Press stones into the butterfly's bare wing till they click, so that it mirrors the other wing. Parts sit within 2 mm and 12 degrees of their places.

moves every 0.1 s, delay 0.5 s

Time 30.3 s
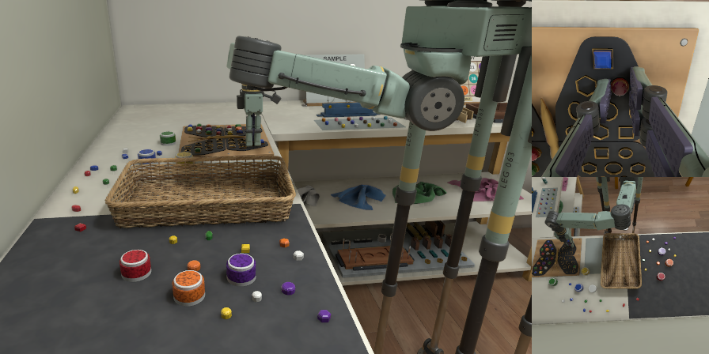C523 R491602556500600500513500401019e495531466

R508476451e509481453
R509488444
R510496441499501499500
R510500440
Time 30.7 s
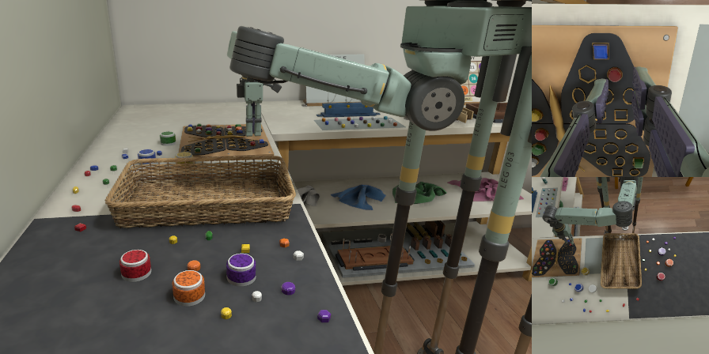C523 R492588551500600501513501401028e497524461

R510501441
R511501439
R511501440
R510501441
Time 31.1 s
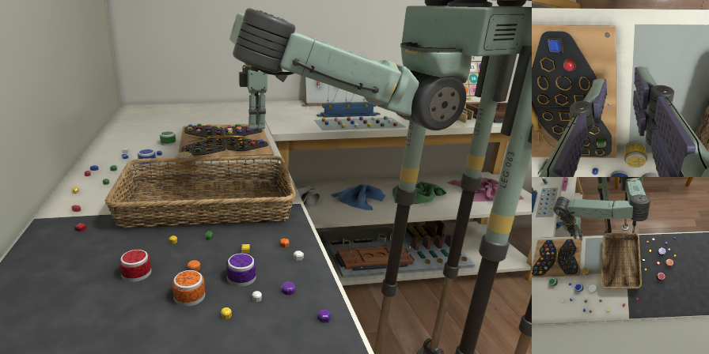C523 R495581533499600501513501401028e500519445

R510500441
R510500439
R510501440
R510501439
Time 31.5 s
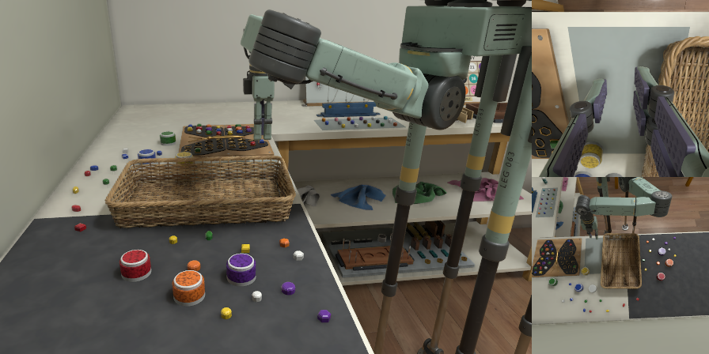C523 R499581505499600500512501401028e511519415

R510500441
R510500440
R510501440
R510501440
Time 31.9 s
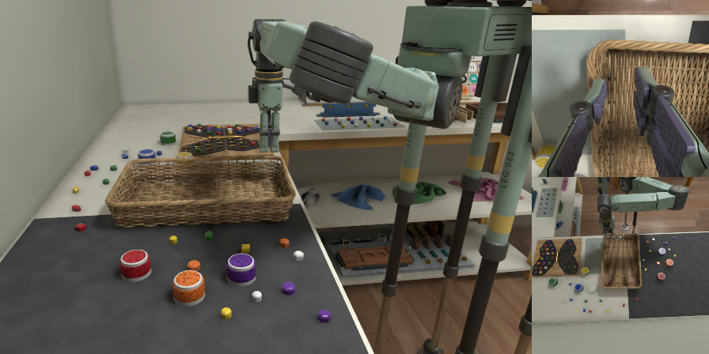C523 R503581481500600500512501401028e528523393

R510500441
R509500442e561504487
R510501440e563495493
R510503439e559501496
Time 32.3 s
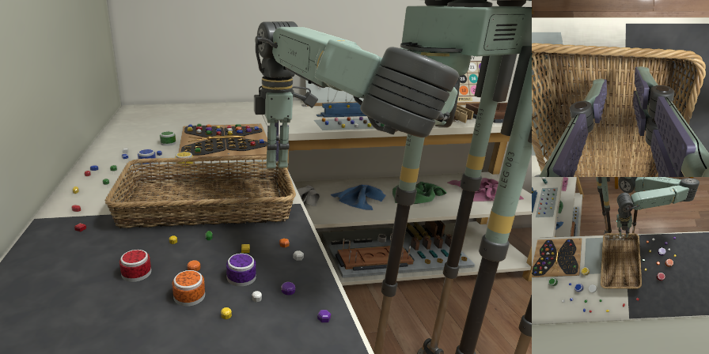C523 R507581459500600500512501401028e546528381

R510508443e549513498
R508521450
R506533460
R503536476
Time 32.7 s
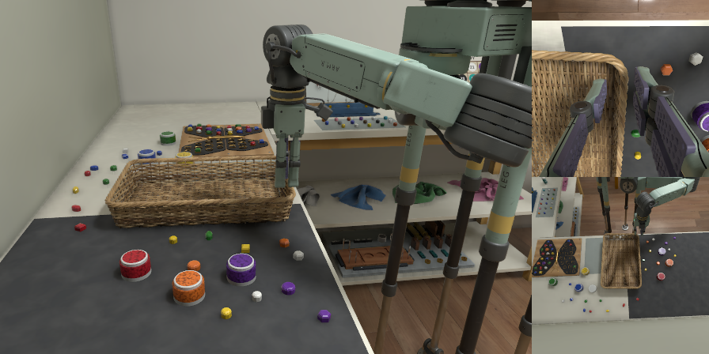C523 R511581435500600500512500401028e571535372

R501531489
R500518498
hold
hold
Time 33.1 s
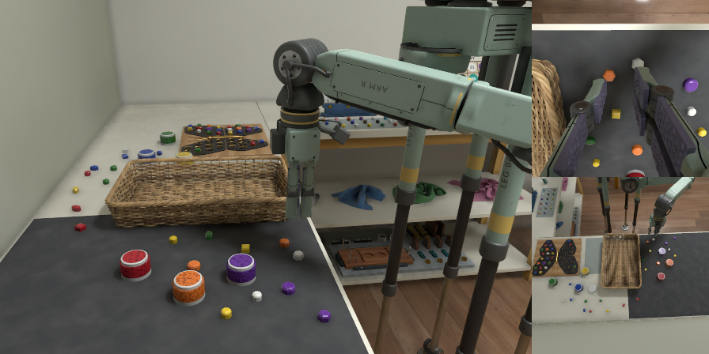C523 R515587413500600501512501401028e592539371

hold
R501508500500502500500
R501516500500503500500
R501518500
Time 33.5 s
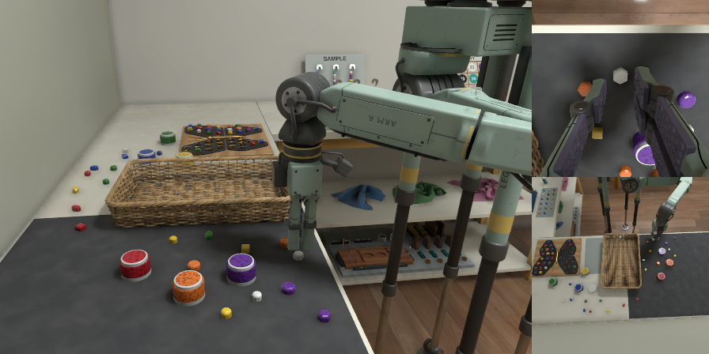C523 R515597408500600500512500401028e597546371

R501514500500501500500
R500508500
R500504500
hold
